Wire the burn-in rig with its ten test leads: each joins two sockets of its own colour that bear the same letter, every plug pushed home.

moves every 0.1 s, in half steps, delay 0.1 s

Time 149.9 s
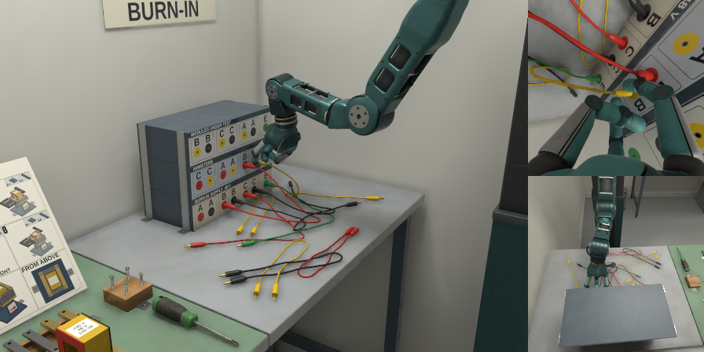C520 R501623605458579544429441539030t500530606i518510653m483510652e562573542

hold
hold
hold
Ri491495500m509495501
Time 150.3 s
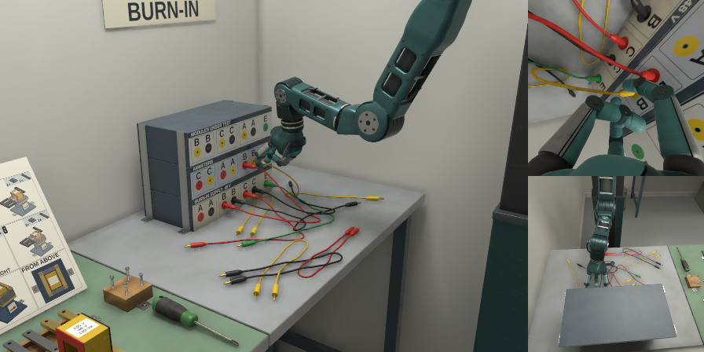C520 R502623604454576545431437536030t500530606i518510653m483510652e565576540

Ri478487487m521488488
Ri478487486m522487486
Ri479488484m521488484
Ri479488484m521488484
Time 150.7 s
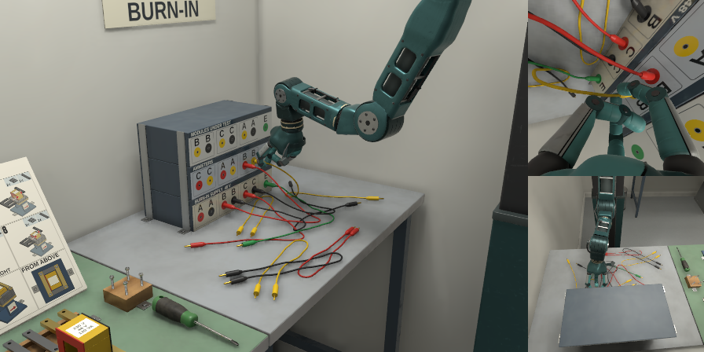C520 R502623604454576545431437536017t500529606i509505650m491505650e565575540

hold
hold
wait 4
R500496500
hold
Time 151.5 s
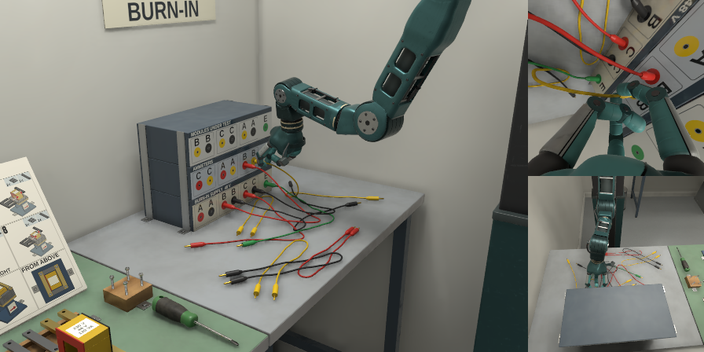C520 R502623604454576545431437536017t500530606i509505649m491505650e565575540

hold
R490496507
R482494513
R475492517
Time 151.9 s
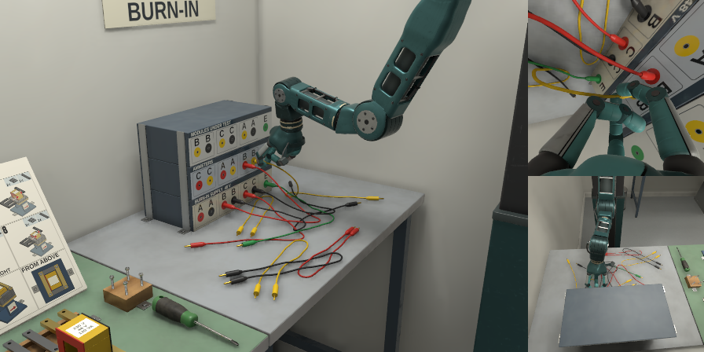C520 R502623605454577545431438537016t500529606i508505649m491505649e564575540

R471492522502500504500
R469492522
R469492522
R469492522
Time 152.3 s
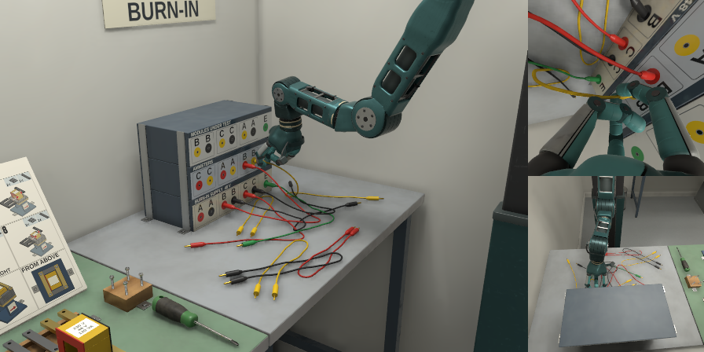C520 R502623605455577544431438537016t500530606i508505648m491505649e563574542

hold
hold
R463490525
R462490528
R461488529
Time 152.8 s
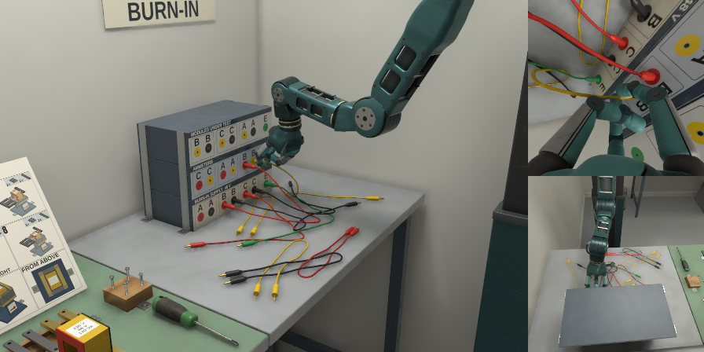C520 R502623605455578544431439538016t500530606i508505648m491505648e563574542

hold
hold
R457488530
R454488532
hold
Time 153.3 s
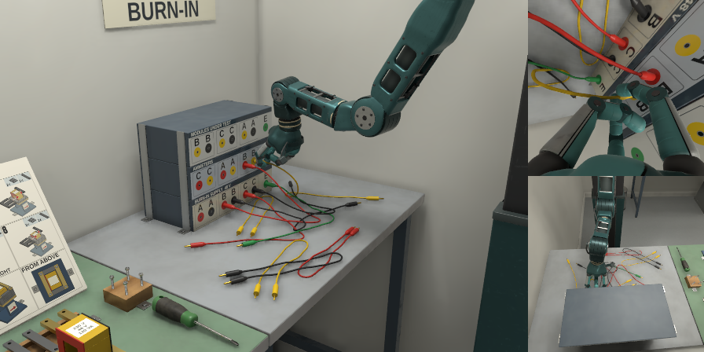C520 R502624605455578544430439538016t500530606i508505648m491505648e562573543

hold
hold
R470488520
R483490511
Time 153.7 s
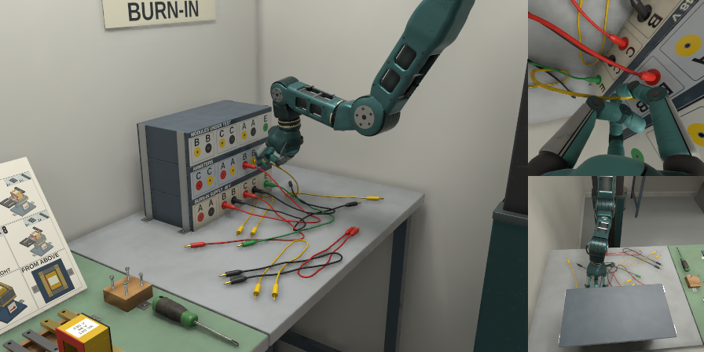C520 R501624605455578544431439538016t500530606i508504648m491505648e562573543

R493494504
R501494497
R501494497
hold
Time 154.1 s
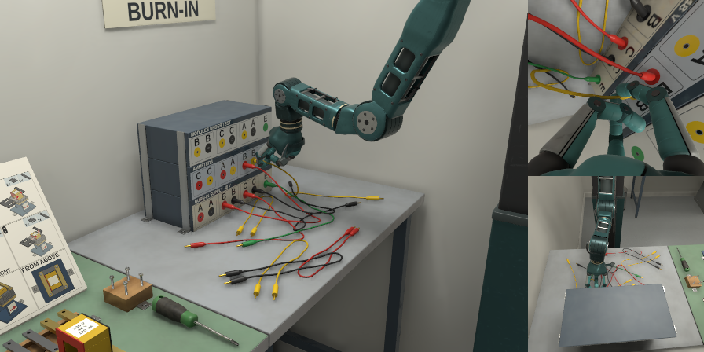C520 R502624605454576545432437536016t500529606i508505648m491505649e565575540

hold
Ri511506498m489506498
hold
Ri511506498m489506498
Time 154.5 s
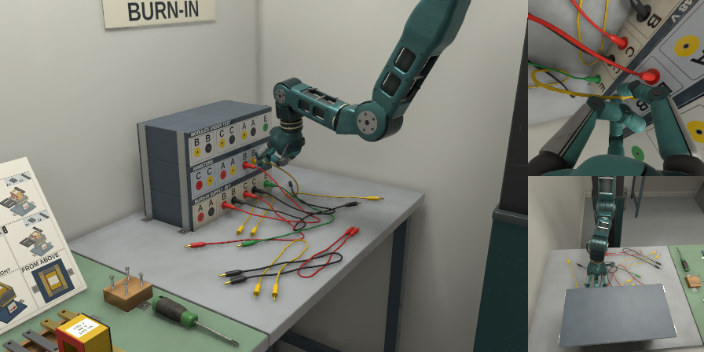C520 R502623605453576545432436536021t500530606i511507647m488507647e565575540

Ri510506501m490506501
Ri503501504m498501504
Ri498499504m503498504
Ri496497504m505497504
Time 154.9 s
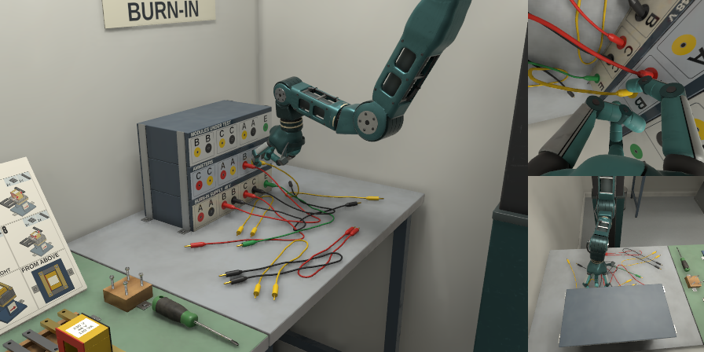C520 R502623604453576545432436536036t500530606i521512649m478512649e565575540

hold
R502500499
hold
hold
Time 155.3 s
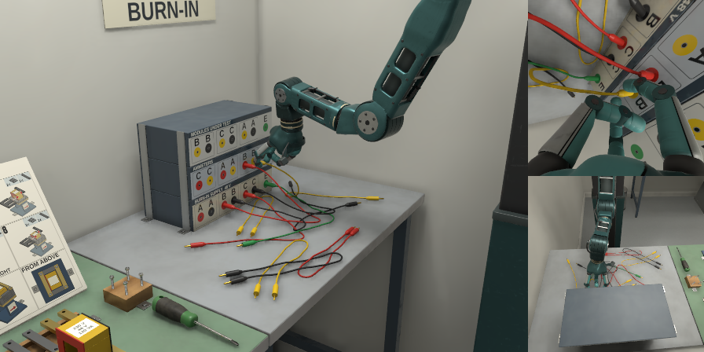C520 R502623604453576545432436536030t500530606i518510652m483510652e565575540

hold
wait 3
R498502501i500500501
hold
R500500500
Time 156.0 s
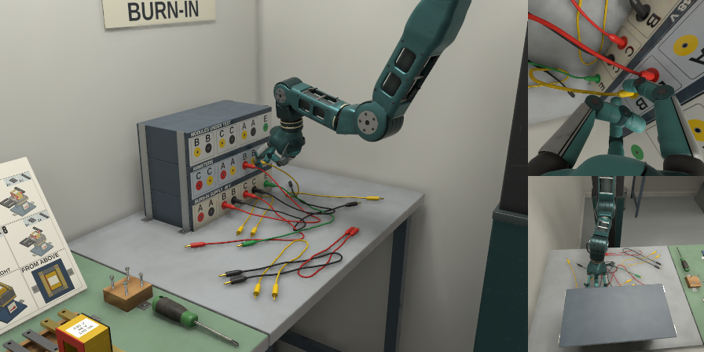C520 R502623605453576545432436536030t500530606i518510652m483510652e565575540

hold
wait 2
R502498499
hold
hold
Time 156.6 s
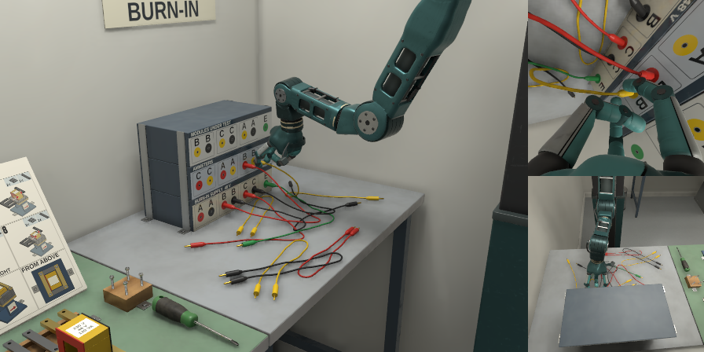C520 R502623604453576545432436536030t500530606i517510653m483510652e565575540

hold
Ri482490493m518490493
Ri478487486m521488487
Ri478488485m521488486
Ri479488484m521488484
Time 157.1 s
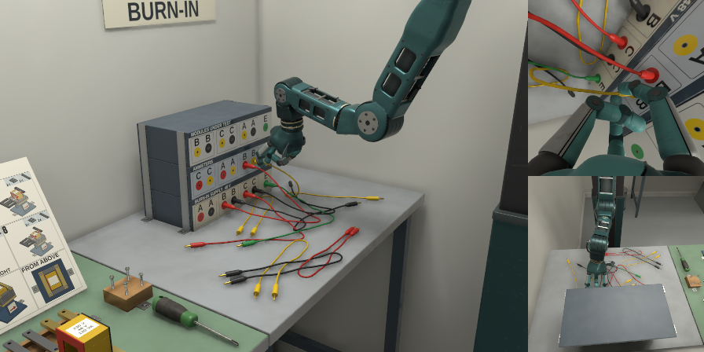C520 R502623604453576545432436536018t500530606i510506650m490506650e565575540

Ri479488484m521488484
hold
hold
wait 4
R502498499
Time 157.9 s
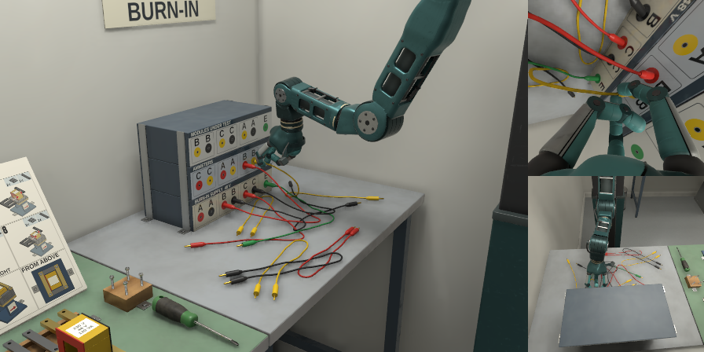C520 R502623605453576545432436536018t500530606i510505650m491505649e565575540

hold
hold
hold
R488496508
R476494519
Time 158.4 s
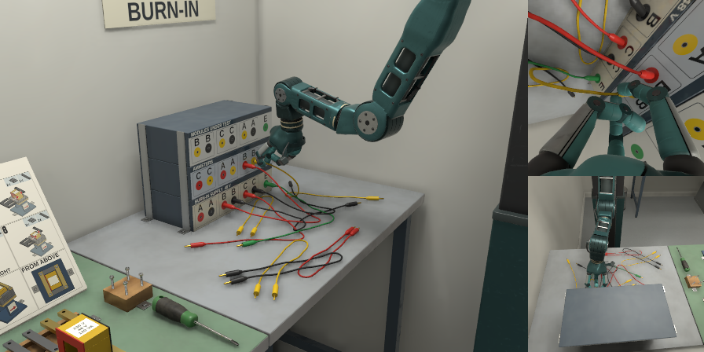C520 R502623605453576545432436536018t500529606i510505650m491505649e565575540

R467492523
R466492526
R464490527
R462490528
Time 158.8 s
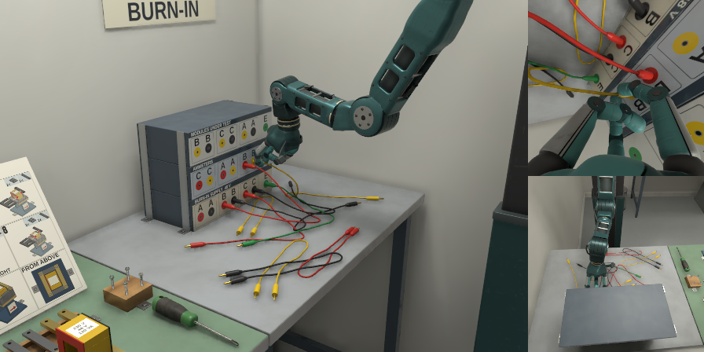C520 R501623606455578544431438537018t500530606i510506649m491505649e562573543

hold
hold
hold
hold
R476492519
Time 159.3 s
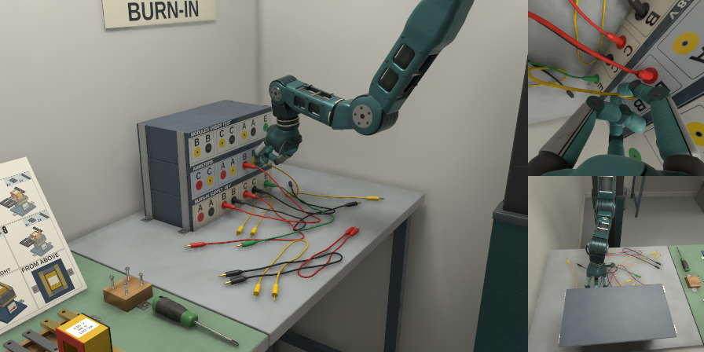C520 R500623606455578544430439538018t500529606i510506649m491505648e561573543

R487494511
R496496504
R502498499
R502498499
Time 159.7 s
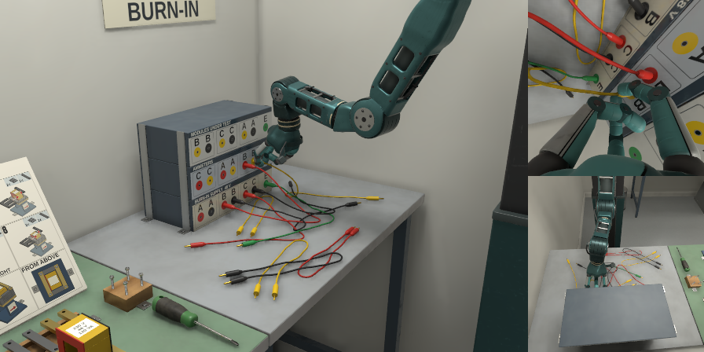C520 R501623605454577545431437537018t500530606i510506649m491505649e563574542

hold
hold
Ri510506498m489506498
Ri511506498
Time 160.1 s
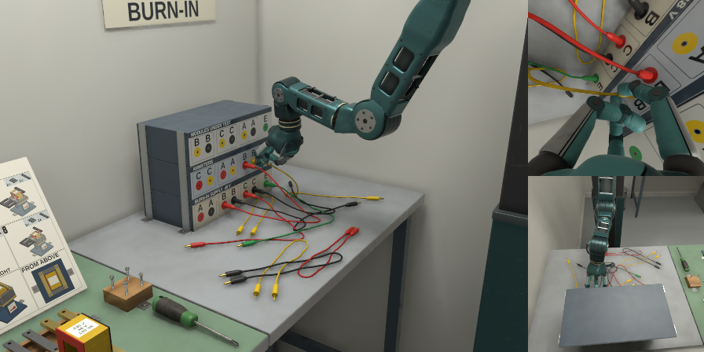C520 R501623605453576545432437536018t500530606i510506649m491505649e564575541

Ri511506498m489506498
Ri509505501m491505501
Ri501501504m499501504
Ri497498504m503498504
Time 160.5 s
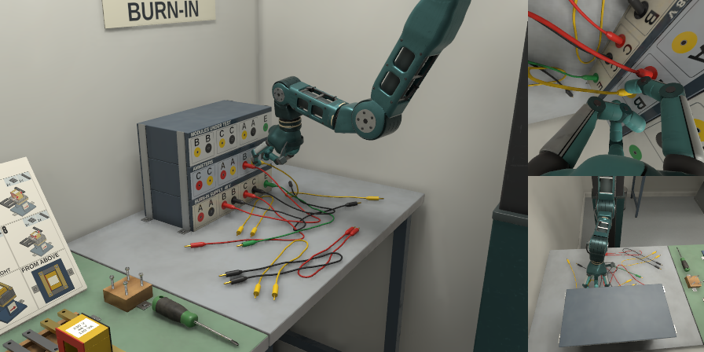C520 R501623605453576545432436536035t500529606i521512647m480512646e564575541

Ri495497504m504497504
hold
hold
hold
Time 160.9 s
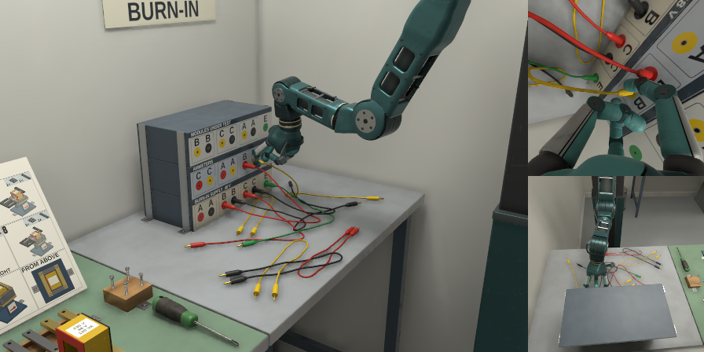C520 R501623605453576545432436536031t500530606i518510652m482510652e564575541

R513476487501500502500
R525454470504496504500
R514458453502476504500
R495470442500454500500
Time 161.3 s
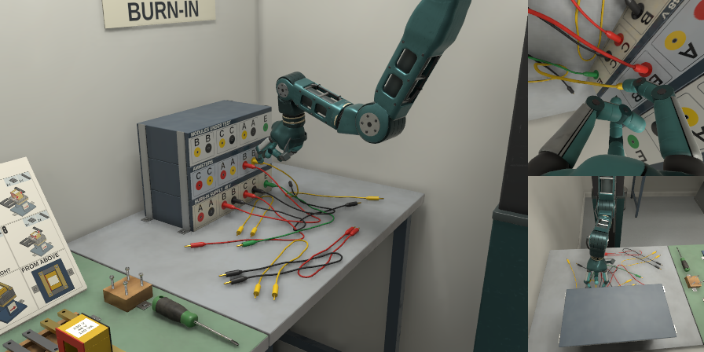C520 R504618602452574546432435534030t500530606i517510652m483510652e567577538

R483486439498444496500
R478500442495444494500
R477506449495444494500
R477504454496444493500
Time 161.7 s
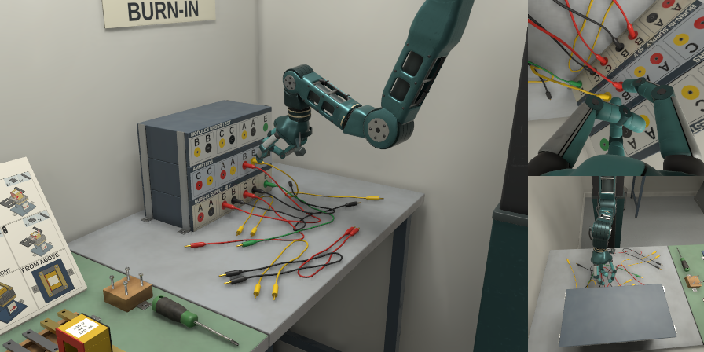C520 R501614589440576523423437508030t500530606i517510652m483510652e569578535

R477502454498442492500
R477502454498442492500
R478506455500444491500
R477508458500444491500
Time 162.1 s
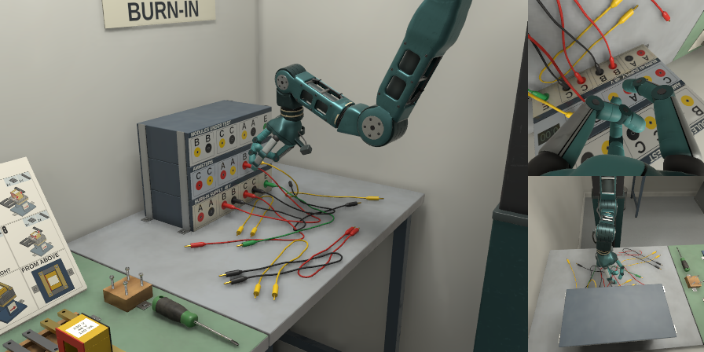C520 R496615578440580495423441475030t500530606i517510652m483510652e566577536

R475514459500444491500
R475520459502444490500
R478530464502444490500
R479540468502444490500
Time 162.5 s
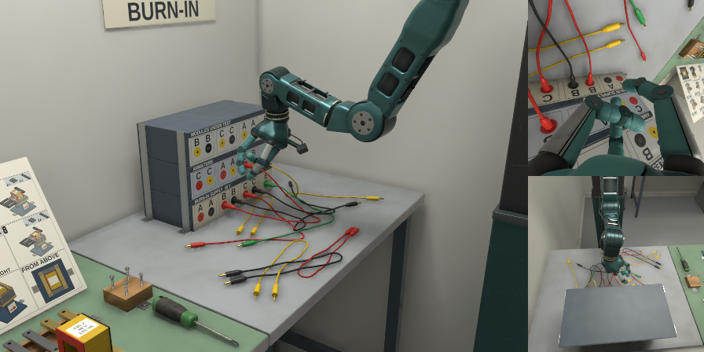C520 R491618568453584472437447444030t500530606i517510652m483510652e560574537

R481552476504444491500
R483560484504444491500
R487568493504448491500
R490570498504456491500
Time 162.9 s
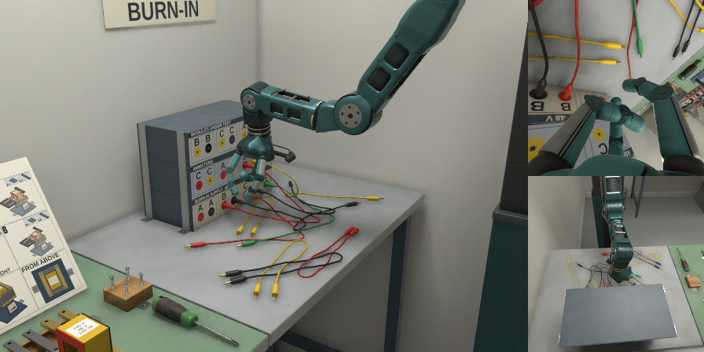C520 R487629562475587458463452421030t500530606i517510652m483510652e552570539

R496562500504470494500
R500546500501484497500
R502524499500494500500
R500506500
